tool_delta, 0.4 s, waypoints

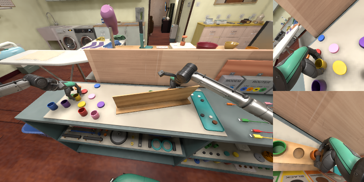R 209 404 436, -1 100 0, 21 0 98, 7, tips 17 31 107, 18 61 109, 6 45 63, -10 43 56, -22 42 51. L -411 418 418, -2 100 0, -21 0 -98, 31, tips 16 -22 124, 24 -68 126, 7 -69 125, -10 -43 56, -22 -42 51. Base. Head 12 34. Camera 463, -2 68 73, 100 3 0

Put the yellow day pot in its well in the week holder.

R499500501500500500504t500497501i500502500m500500500r500500500l500500500 L523493442500500500485t501489498i499506498m500504499r499500500l501500500 B500500500
